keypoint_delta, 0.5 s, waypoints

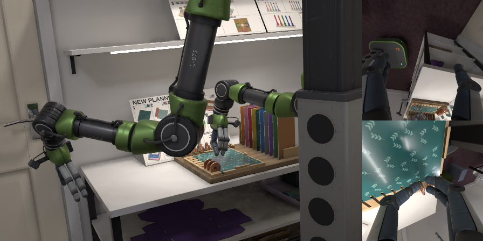R 105 430 1430, -11 91 -41, 38 -34 -86, 10, tips 0 -13 144, 12 13 146, -12 14 146. L -353 402 1087, 17 98 11, -56 0 83, 126, tips 0 75 145, 12 -74 147, -12 -74 147. Base. Camera 1295, -2 21 98, 100 8 0

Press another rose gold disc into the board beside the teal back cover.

R520485560483508553449511539t500498501i500501500m500500500 L500500500500500500500500500t500501500 B500500500
